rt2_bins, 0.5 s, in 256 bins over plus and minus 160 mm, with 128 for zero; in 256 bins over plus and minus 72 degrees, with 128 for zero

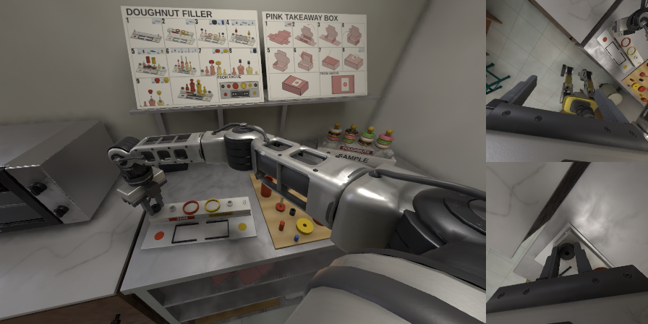R 543 -34 65, 0 0 -100, 44 -90 0, 27. L 330 200 468, 0 0 -100, 0 -100 0, 110. Base. Head -38 36. Camera 109 -53 485, 64 -49 -59, -61 -79 0

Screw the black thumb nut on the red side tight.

0 128 128 128 128 128 62 255 128 128 128 128 128 128 0 128 128 128 128 128
